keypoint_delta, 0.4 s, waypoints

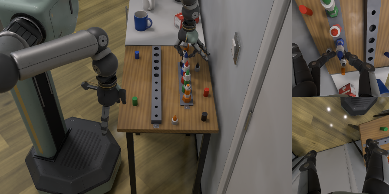R -126 895 765, 0 100 0, 25 0 97, 126, tips 0 -75 145, 23 74 147, 0 74 147, -23 74 147. L 183 1022 1247, 0 100 0, -95 0 30, 23, tips 0 21 145, 23 -102 129, 0 -20 147, -23 -100 131. Base. Camera 1156, -1 73 69, 100 1 0

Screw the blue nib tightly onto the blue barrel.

R500500500 L499500500497501483510500517t500501500i500501501m500501500r500498498 B500500500
